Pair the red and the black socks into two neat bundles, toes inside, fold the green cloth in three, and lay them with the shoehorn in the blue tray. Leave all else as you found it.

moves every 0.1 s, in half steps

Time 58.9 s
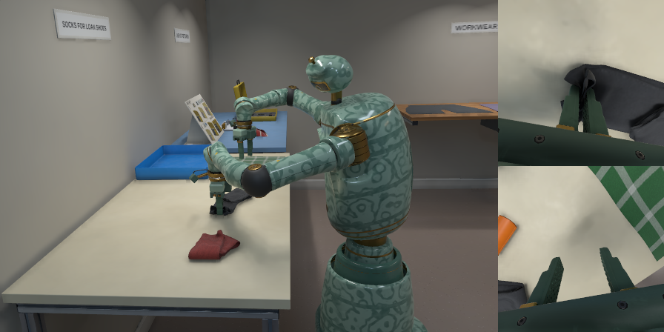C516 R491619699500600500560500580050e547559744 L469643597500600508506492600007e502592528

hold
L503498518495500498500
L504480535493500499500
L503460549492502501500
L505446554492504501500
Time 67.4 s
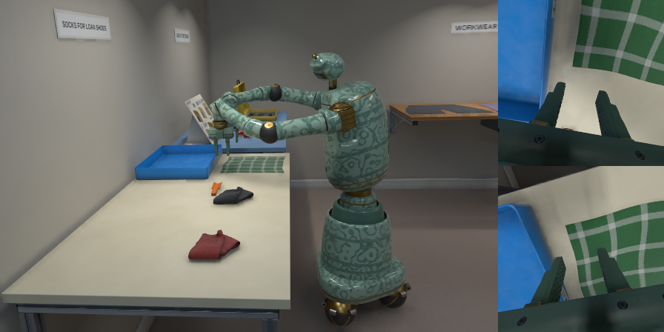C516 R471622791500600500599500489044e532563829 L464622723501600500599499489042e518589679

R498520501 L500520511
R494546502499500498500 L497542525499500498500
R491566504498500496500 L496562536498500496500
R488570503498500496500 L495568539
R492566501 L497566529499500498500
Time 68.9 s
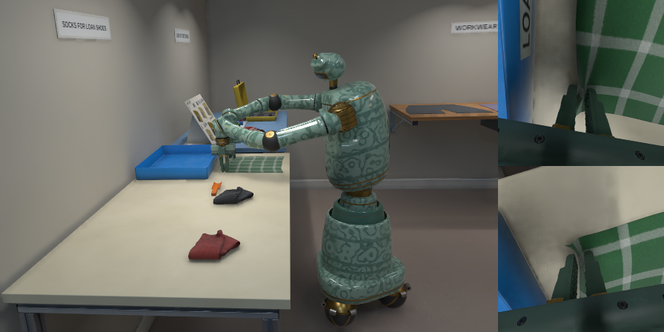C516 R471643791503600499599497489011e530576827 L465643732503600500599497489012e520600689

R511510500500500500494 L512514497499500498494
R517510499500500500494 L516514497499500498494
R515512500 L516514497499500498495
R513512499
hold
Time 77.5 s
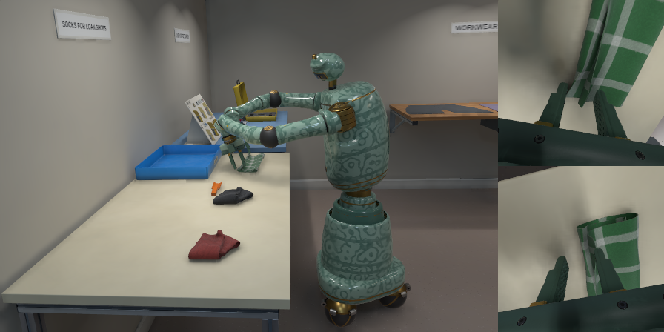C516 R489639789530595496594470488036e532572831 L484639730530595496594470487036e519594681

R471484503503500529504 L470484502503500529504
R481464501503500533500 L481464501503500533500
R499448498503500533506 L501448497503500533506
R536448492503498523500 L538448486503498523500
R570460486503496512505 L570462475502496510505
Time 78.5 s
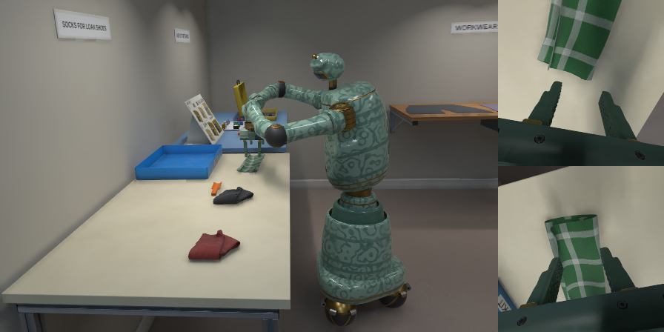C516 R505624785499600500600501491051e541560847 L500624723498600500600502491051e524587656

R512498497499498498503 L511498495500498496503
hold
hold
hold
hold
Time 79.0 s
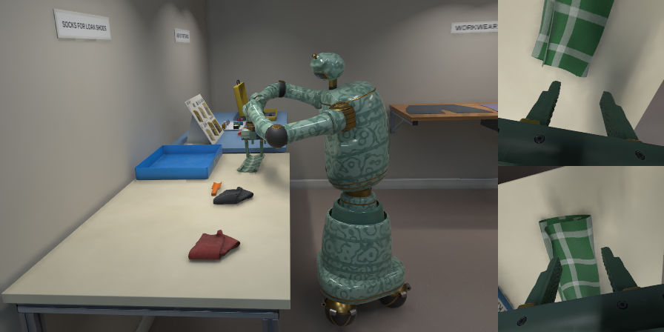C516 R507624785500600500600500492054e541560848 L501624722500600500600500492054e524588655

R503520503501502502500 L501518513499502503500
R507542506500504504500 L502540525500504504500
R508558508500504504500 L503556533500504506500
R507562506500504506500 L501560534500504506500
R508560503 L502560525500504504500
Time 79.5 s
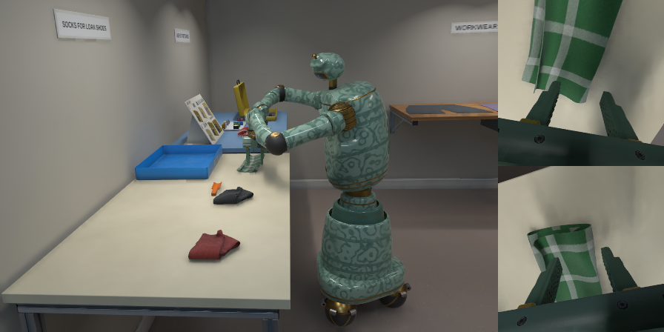C516 R508635786496600501599504489054e541566849 L501635728497600500599503489054e524596660

R506550504499502503500 L503554516500504504500e509552516
R503538503 L501542508e510544509
R501526502501502502496 L501530502501500502496
R500512500 L500516500
R496510500500500500488 L494516500500500500487
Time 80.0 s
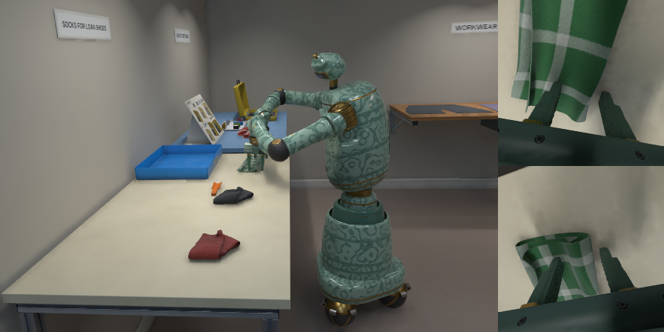C516 R509643786494600501599506488039e540571850 L502643731495600501599505488039e525604662

R492510501 L489516500
R486510502499500498490 L485516500500498500490
R482510503499500498490 L481516501500498500490
R484510503499500498490 L485516500499500498490
R483510501499500498490 L483516501499500498490
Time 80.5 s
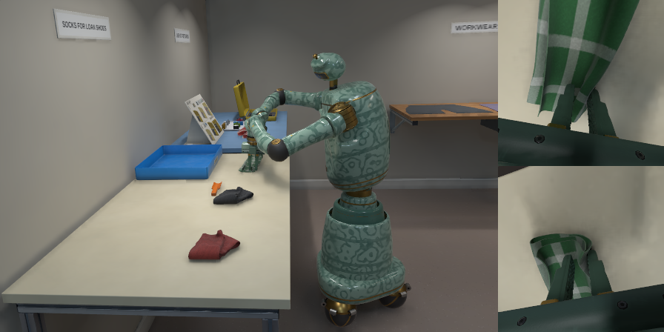C516 R505643787494600500599506487018e540571849 L499643731494600501599506487018e525604664

R484510503502500499490 L485516500499498498491
R482510503500498500491 L482516499499498498491
R482510503499498498495 L482518499499500498494
R486510504499500498495 L486518497499500498494
R491506504 L490514496499500498495
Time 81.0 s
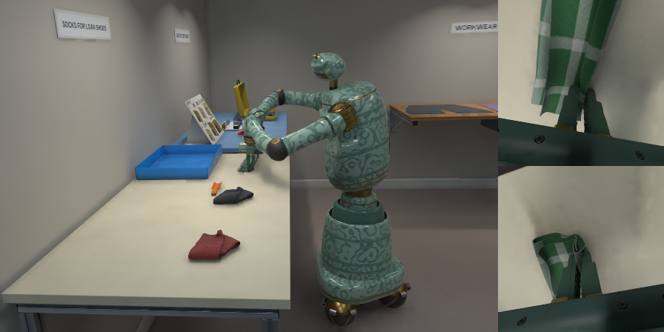C516 R502643787494600500599506488005e539572848 L496643732494600501599506488007e524604665

R486486504501500502500 L484492498498500501495
R476458504502500504500 L476464499500500504500
R467426505502500506490 L470432500500498506500
R465406504501500508500 L466410501501498508500e483444511
R454402504500500511500 L454404504502500510500e484442518
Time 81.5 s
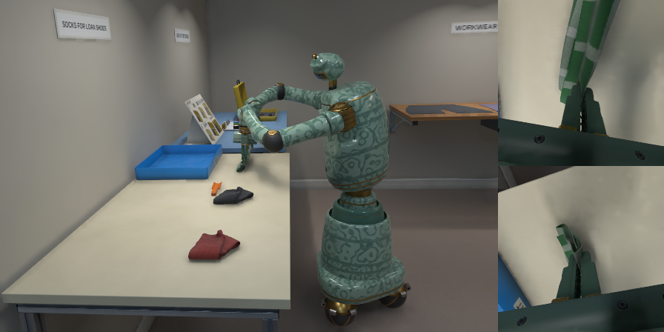C516 R494626788489599501599511488004e540564847 L488628732490599502599510488004e521595667

R439412504501500513500 L441410503501500513490e485446521
R421426503503500516500 L425424501501498517500e486462530
R408442502504498520500 L411438500502498521500e490482537
R394460501503498523500 L399456501501498523500
R388472502502498525500 L392470500500498526500
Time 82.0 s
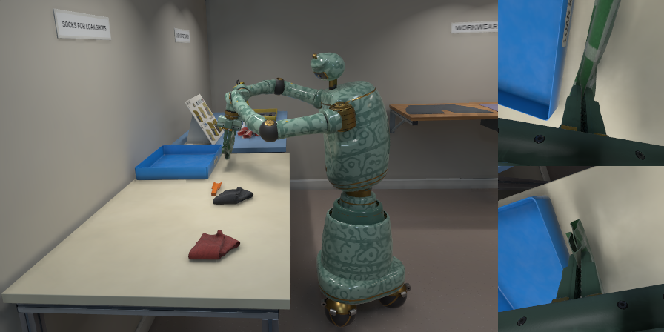C516 R474611789476597503596524489004e538555839 L468612733477597503597523490003e518586676

R384478503503498527500 L389476499501498528500
R385478501503498527500 L388476497502498530500
R392480500502498525500 L392478496502498530500
R399482501502498525500 L401480496501498528500
R414484502501498523500 L417480498501498523500
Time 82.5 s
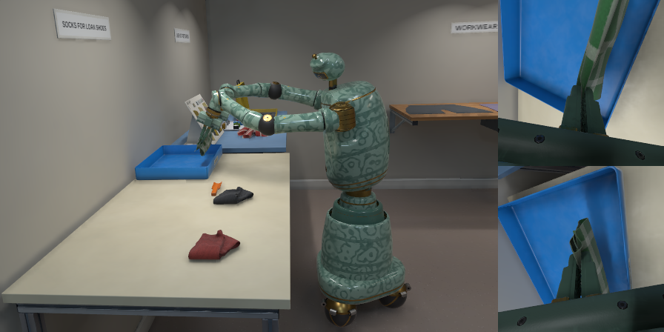C516 R442605790455589504589545492004e531559823 L437606734455589504589545492003e517582690

R434486502501498519500 L436482499501500517500
R463492500 L464490498500500511500
R487498501 L488496497
hold
hold
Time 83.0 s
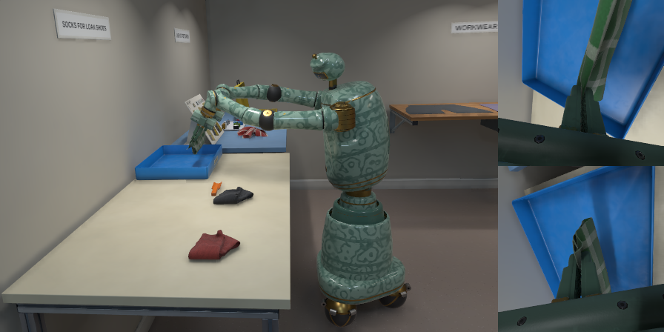C516 R435604790450586504586551493004e530562815 L430604734450586505586550493003e517578695

hold
hold
hold
L502498499
B502500500
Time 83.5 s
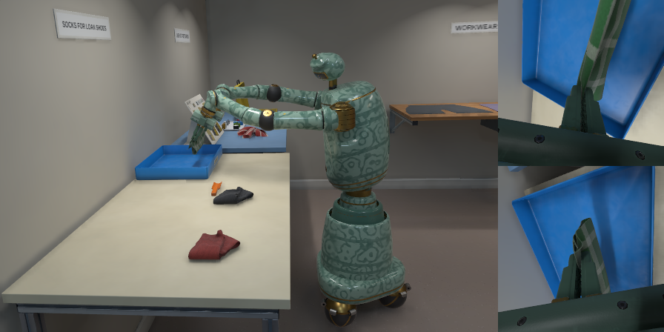C516 R435604790450586504586551493004e530562815 L430604734450586505586550493003e517578695

B504500500
B505500500
B507501500
B509501500
B510501500
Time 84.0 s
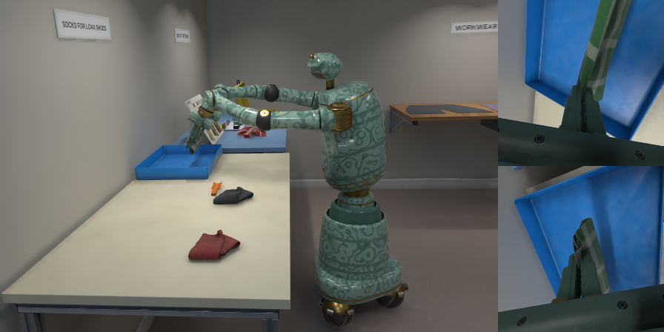C516 R432604790449586504586551493004e526562816 L427604734450586505586550493003e514578695

B511501500
B513501499
B514501500
B515501500
B515501500
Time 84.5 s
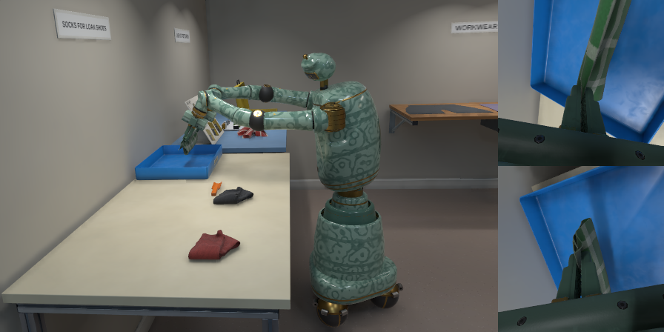C516 R424604790450586504586551493004e519562816 L419604734450586505586550493003e507578695

B516502500
B516502500
B516501500
B516501500
B516502499
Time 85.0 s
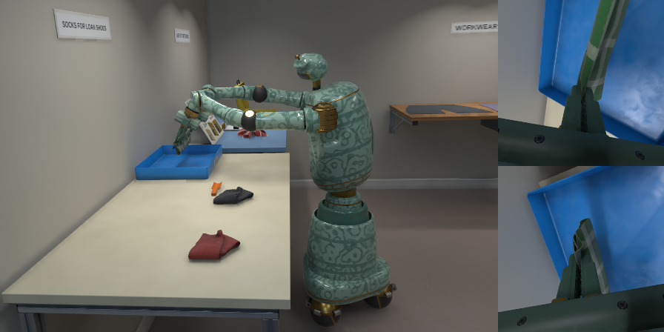C516 R415604791450586504586551493004e511562816 L411604734450586505586550493003e498578695

B515502499
B514501500
B514501500
B513501500
B511501500
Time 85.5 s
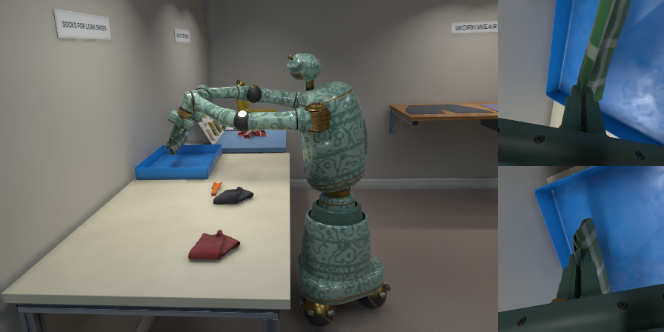C516 R408604791450586504586551493004e503562816 L403604734450587505586550493003e490578695

B509501500
B508501500
B507501500
B505500500
hold
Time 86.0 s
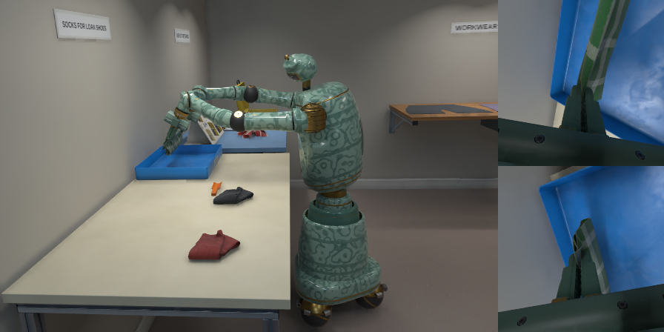C516 R404604791450586504586551493004e499562816 L399605734450587505586550493003e486578695

hold
hold
hold
hold
hold
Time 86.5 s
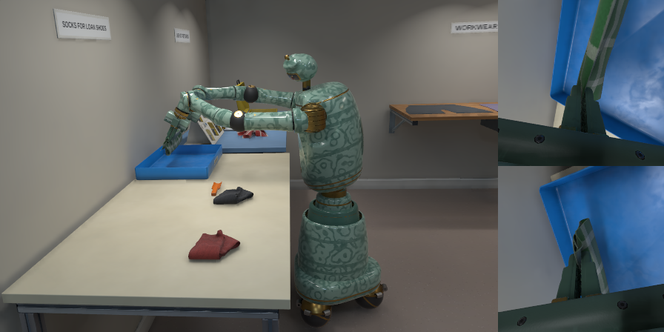C516 R404604791450586504586551493004e499562816 L399604734450587505586550493003e486578695

hold
R502498499 L502498499
hold
hold
hold
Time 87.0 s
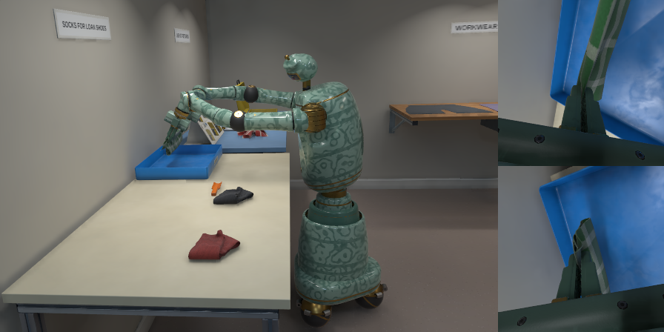C516 R404604791450586504586551493004e499562816 L400604734450586505586550493003e486578695

hold
hold
R484514503500500511500 L483514501500500511500
R462530503500500522500 L463530500501500523500
R451542503503500527500 L451542501502500530500
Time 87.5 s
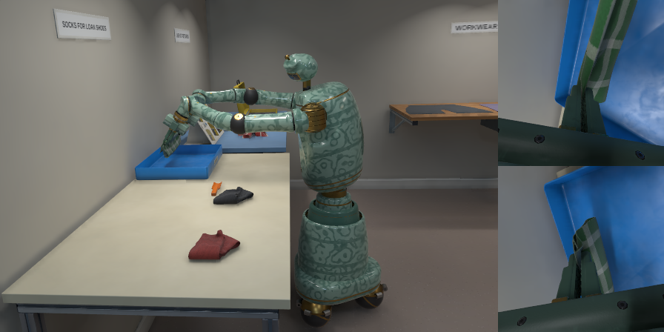C516 R401607791444582504582557493004e498565816 L396608735444583505582556493003e486581695

R451544503504500531500 L448542500502502530500
R456546503502500530500 L455544502501502528500
R465548504501500523500 L466548501499500524500
R481556501 L482558499
R500562500500500500500 L501564497500500500500
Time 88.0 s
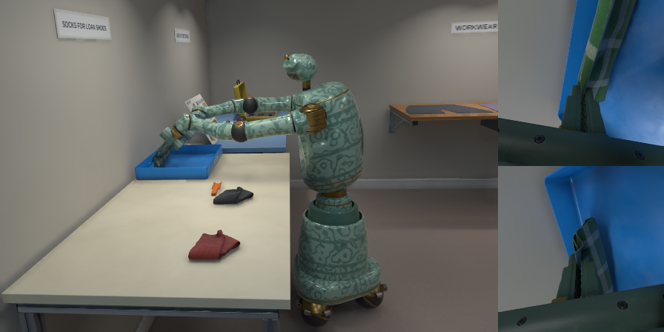C516 R390621792428569506569572494004e497577814 L386621735428570506569572494003e487589695

R522562500499500487500 L523562497499500487500
R539560499499500477500 L538558497499500477500
R551554498498500470500 L548554495498500470500
R555548496498500468500 L552548493498500468500
R549536497498500470500 L548538495497500471500
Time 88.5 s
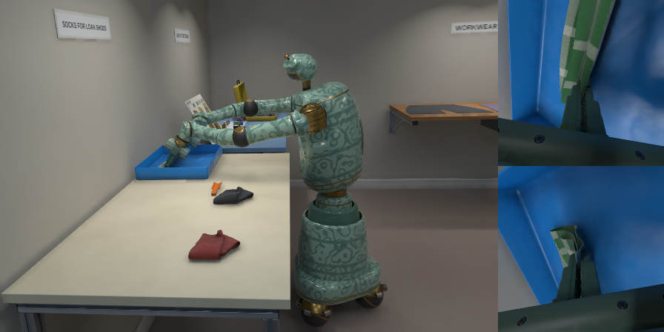C516 R400636791443582504582557493004e497581815 L395637735444583505582556493003e488595695

R539524499499500477510 L540526496497500477510
R530510498501500487500 L529510497499498487500
R523498497500500494517 L523498499500498494512
R521492498 L522492500
R525492498 L526492500501500497500
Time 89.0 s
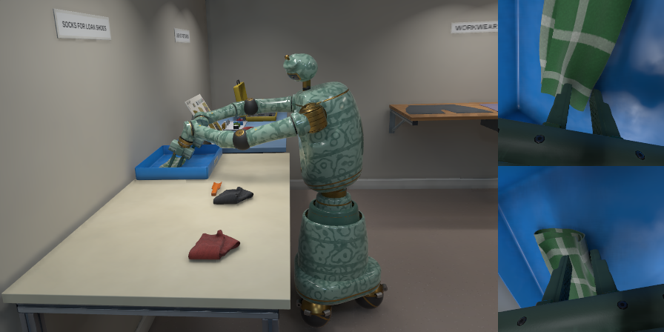C516 R408639790453588504588547493026e498580819 L403639734453588504588547493025e489598692

R534494499500500494500 L540490498500500494500e502512464
R544490497501500491500 L557484496500500489503e503510460
R549474497501500491500 L558454497500500489500
R547454498499500492503 L552424495501500491500
R540438498 L549416482501500491500
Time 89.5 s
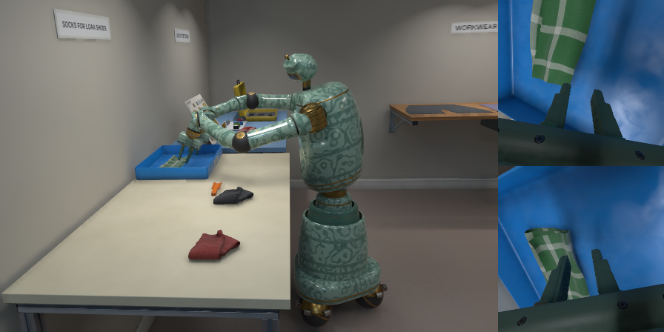C516 R419632790458591503590542492029e500573828 L416627732459591504591541493028e489599682

R534428499500500496507 L548426460501500491504
R541430504500500494500 L549458432503500488500
R555440512500500489512 L549486410505498485500
R567458520498500486500 L549502401504498483500
R576472526499500483512 L551504398504498483504
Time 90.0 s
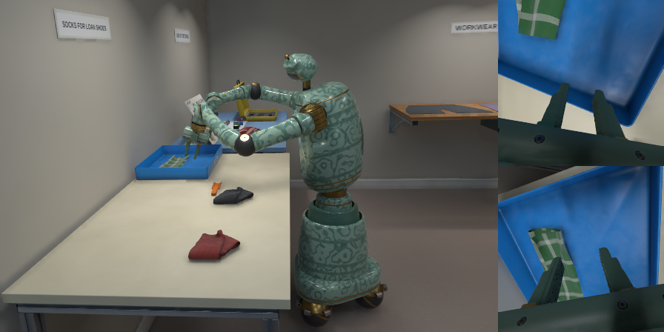C516 R433617792466594503594535492060e505561837 L429620711469595506595531494036e492597663

R580480531499500483500 L551504398506500482500
R580482531499500483511 L551504400506500482500
R580482531499500481500 L551502398504498483500
R582480530499500481512 L551502398505498485504
R582480530499500481500 L551504398506500484500
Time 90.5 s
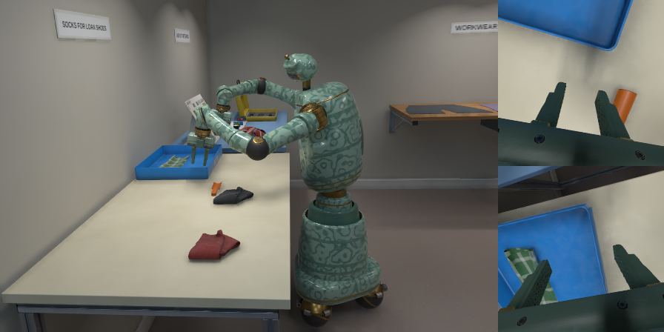C516 R454612800480598502598520492083e514555851 L441621683482598510598519496040e504596640

R582480530499500481512 L551502400506500484500
R580482529499500483500 L551502400506500482500
R580482529499500483509 L549502401504500483503
R573482528499500483500 L548502402505500485500
R564484523500500485506 L544500410505500487500
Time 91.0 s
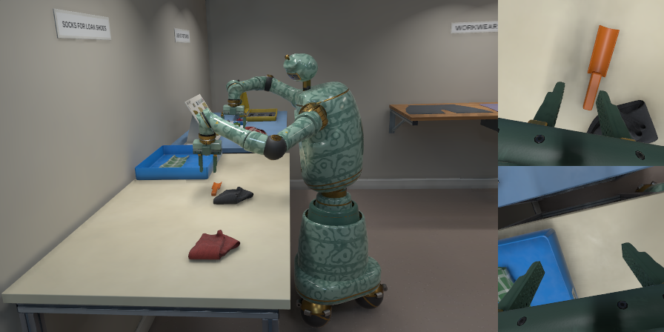C516 R475608808494600500599506492110e525552861 L454622657495599514600505496043e519592625

R553488519499500487500 L538500425504500490500
R541490515500500489500 L530502442503498492500
R524494510 L516500467
L506500489499500498500
hold
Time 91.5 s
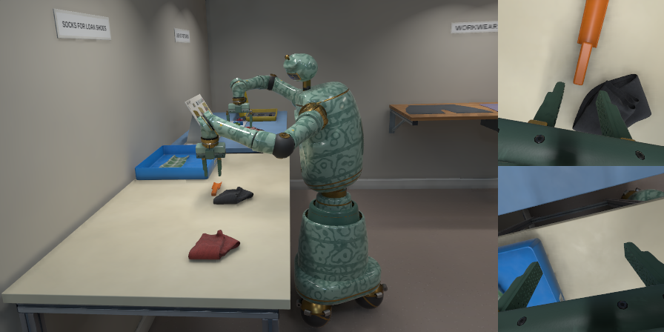C516 R482606810500600500600501491110e529551865 L459623646500599516600501496043e526589620

hold
L501518513e495514504
L501538523500502500500e497528508
L500554530
L501560532500502500500
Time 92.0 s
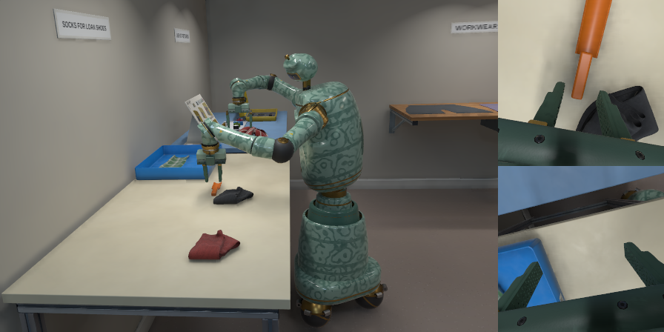C516 R482606810500600500600500491110e529551865 L458632652500599516600500495043e525594621

L500560526500502500500
L500554520500502500500
L500542511
L502528506
L503512503
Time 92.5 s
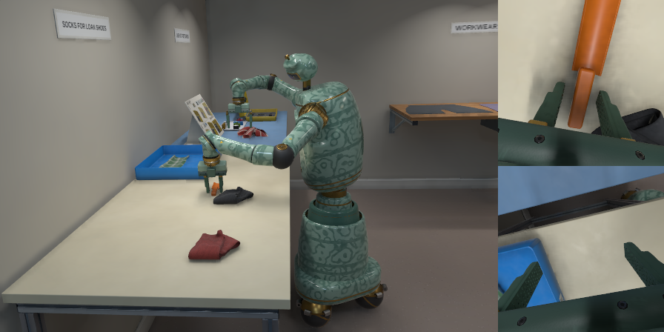C516 R482606810500600500600500491110e529551865 L458643655501599516600500494043e526600623

hold
hold
L500500500500500500488
hold
hold
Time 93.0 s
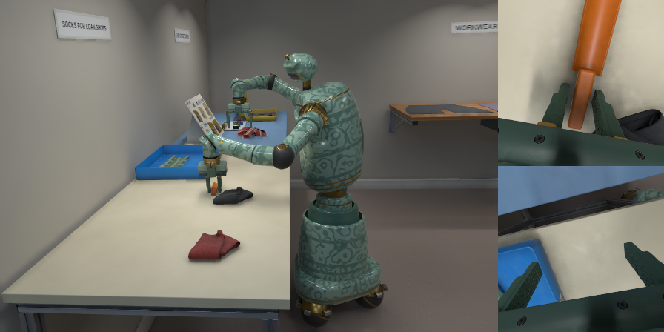C516 R482606810500600500600500491110e529551865 L458643655501599516600500495031e526600623

hold
L503500501500500500468
hold
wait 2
L502496499
L500474496
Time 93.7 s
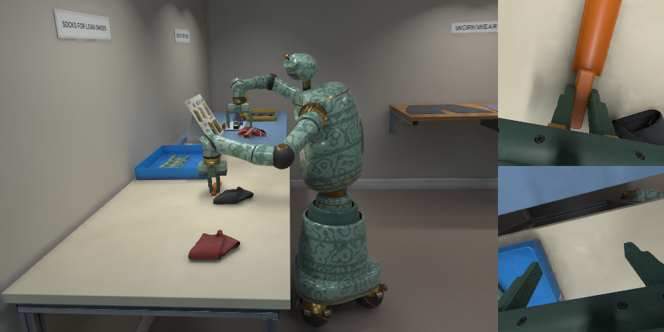C516 R482606810500600500600500491110e529551865 L459643655501599516600500494019e526600623

L499446492
L493424494500492500500
L487416499500482500500
L479430507500472500500
L476450515500466500500
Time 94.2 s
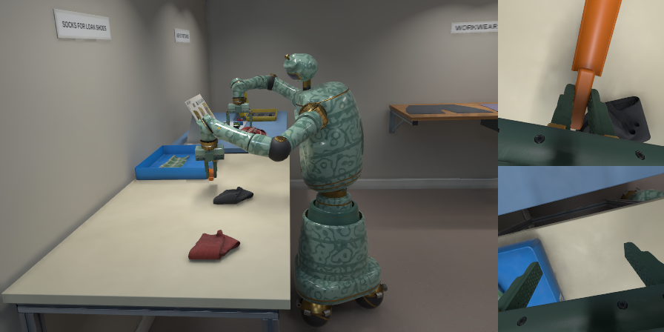C516 R482606810500600500600500491110e529551865 L456627655499599515600501503019e522592623

L474468520500464500500
L474476522500462500500
L474484522500462500500
L473488522501464502500
L473490524501464502500
